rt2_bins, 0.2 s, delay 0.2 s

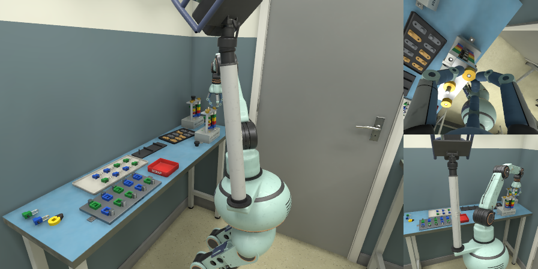R 306 -501 215, 1 -1 -100, -100 -5 -1, 24, tips 0 -22 145, 8 15 141, -10 18 144. Base. Camera -291 897 597, 41 -84 -36, -89 -45 3

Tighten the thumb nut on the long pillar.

0 128 137 142 128 127 191 197 128 125 129 137 128 131 120 127 130 128 128 128
